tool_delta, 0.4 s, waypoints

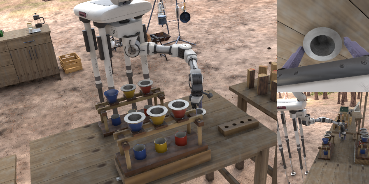R 251 959 1565, 0 100 0, -42 0 -91, 110. Base. Camera 1010, -5 45 89, 99 12 0

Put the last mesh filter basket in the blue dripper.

R500500506500500500482 B500500500
